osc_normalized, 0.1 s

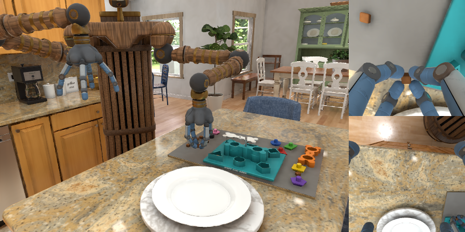R 569 -146 352, 0 0 -100, 0 100 0, 195, tips 0 -110 179, 109 0 179, 0 109 179, -109 0 179. L 617 307 81, 0 0 -100, -27 96 0, 19, tips 0 18 179, 20 0 179, 0 -20 179, -19 0 179. Base. Camera 1590 6 543, -93 18 -31, 20 98 -3

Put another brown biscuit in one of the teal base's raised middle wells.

[-0.001, 0.002, 0.001, 0.000, 0.000, 0.000, -1.00, 0.000, 0.000, 0.000, 0.000, 0.000, 0.000, 0.000, 0.000, 0.000, 0.000, 0.000, 0.000, 0.039, 0.122, 0.045, -0.003, -0.006, -0.081, 0.96, 0.000, 0.000, 0.000, 0.000, 0.000, 0.000, 0.000, 0.000, 0.000, 0.000, 0.000, 0.000, 0.000, 0.000, 0.000]
